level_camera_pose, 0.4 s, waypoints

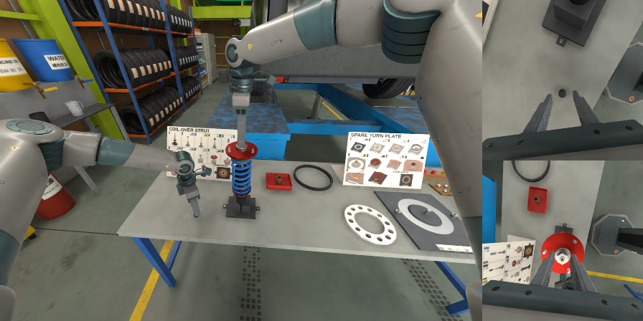R 2 278 505, 0 100 0, -6 0 -100, 38. L -208 606 461, 0 100 0, 48 0 -88, 50. Base. Head 0 36. Camera 662, 0 59 81, 100 0 0
R501570376500600500494500400038 L448651365500600500548500412050 B500500500 E500500

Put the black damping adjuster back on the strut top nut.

R501569376500600500532500405038
